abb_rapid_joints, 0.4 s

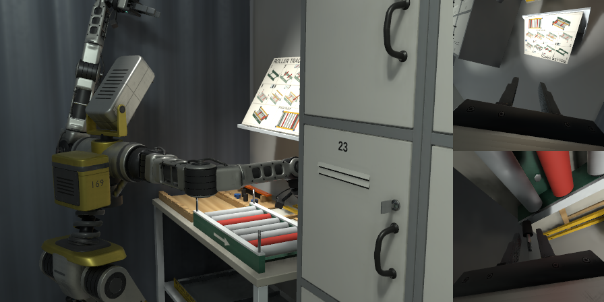R joints 84 114 -84 97 -105 63 -146, 293 -685 93, 36 -38 -85, 73 68 0, 32. L joints 167 -6 129 17 111 102 164, 312 43 757, 40 -87 -28, 88 45 -13, 41. Torso joints 356. Camera -979 -1347 551, 76 63 -16, 63 -77 -1
T_ROB_R: MoveAbsJ [83.9,113.8,-84.5,96.8,-104.7,62.8,-145.6], vmax, fine, tool0;
T_ROB_R: g_MoveTo 32.0;
T_ROB_L: MoveAbsJ [167.5,-6.1,129.4,16.6,111.0,101.8,163.5], vmax, fine, tool0;
T_ROB_L: g_MoveTo 40.7;
Set_torso [355.6];

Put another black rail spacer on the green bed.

T_ROB_R: MoveAbsJ [86.1,111.9,-73.2,95.9,-103.3,75.8,-148.6], vmax, fine, tool0;
T_ROB_R: g_MoveTo 30.1;
T_ROB_L: MoveAbsJ [168.0,-6.8,129.2,18.5,111.1,102.2,162.6], vmax, fine, tool0;
Set_torso [356.5];
